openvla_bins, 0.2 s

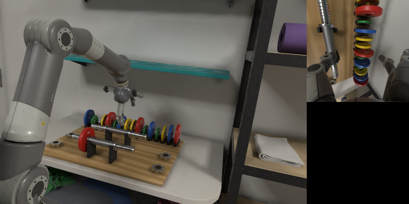R -132 53 1170, 7 75 65, 31 -64 70, 127, tips 0 -76 176, 30 125 157, 0 74 178, -30 125 157. Base. Camera 522, 9 -97 -24

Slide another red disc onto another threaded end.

145 142 154 135 130 125 213 128 128 128 128 128 128 128 128 128 128 128 128 128 128 128
